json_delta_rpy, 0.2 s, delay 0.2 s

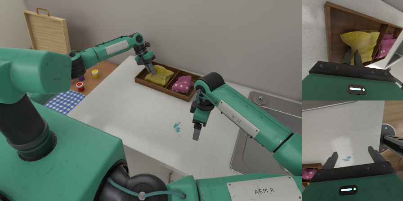R 462 -279 122, -1 0 -100, -100 -2 1, 100. L 801 96 32, -5 -51 -86, -7 -86 51, 10. Base. Camera -50 -343 757, 62 33 -71, 45 -89 -3

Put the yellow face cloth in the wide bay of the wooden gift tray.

{"left": {"position": {"x": -0.3, "y": -0.3, "z": -0.3}, "rotation": {"roll": -0.1, "pitch": 0.0, "yaw": 0.0}, "grip": 0.29}}
